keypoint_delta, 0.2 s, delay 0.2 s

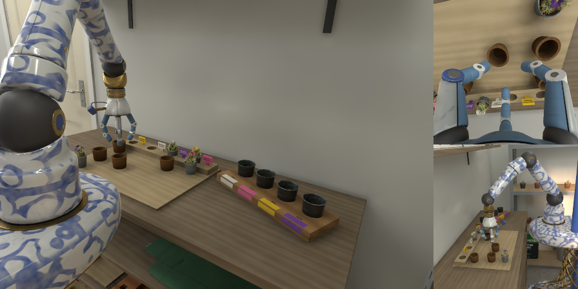R -328 327 942, 1 100 -1, -32 1 95, 61, tips 0 -39 147, 33 19 147, -33 19 146. Base. Camera 435, 2 33 94, 100 -5 0

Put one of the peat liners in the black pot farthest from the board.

R424514530500502498495500506t500500500i500500500m500500500 B500500500
